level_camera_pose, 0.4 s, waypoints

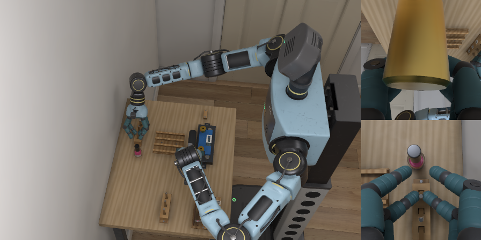R -175 1530 978, -6 83 -55, -99 1 11, 21, tips 19 -19 132, 19 19 131, -19 9 128, -19 -9 128. L 39 1404 798, 6 86 50, -99 0 11, 0, tips 19 3 128, 19 -6 128, -19 -17 131, -19 17 131. Base. Camera 1606, 0 82 57, 100 0 0
R456883495494583445401501511021t500500500i500500500m500500500r500500500 L510851450506586550401500511000t500500500i500500500m500500500r500500500 B500500500

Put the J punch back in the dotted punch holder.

R456883495494583445401501511027t500496500i500502500m500503500r500497500 L510851450506587550401500511000t500480487i500530477m500540474r500461475
